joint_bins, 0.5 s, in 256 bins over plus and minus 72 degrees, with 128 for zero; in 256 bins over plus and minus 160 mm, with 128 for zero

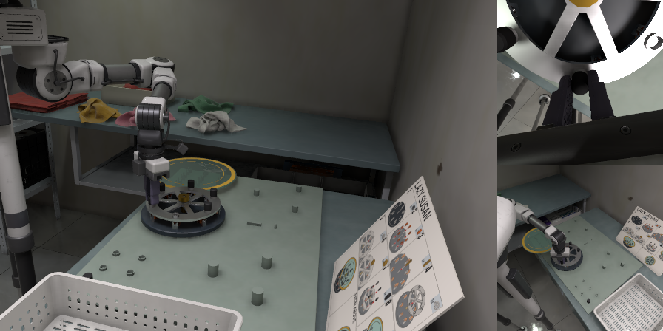R joints -18 90 102 140 99 82 -127, 428 -242 85, 0 0 -100, 8 -100 0, 19. Torso joints 637. Base. Camera 39 -1178 579, 56 74 -36, 81 -58 7

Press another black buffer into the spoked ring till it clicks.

128 127 130 127 130 127 128 0 127 128 128 128
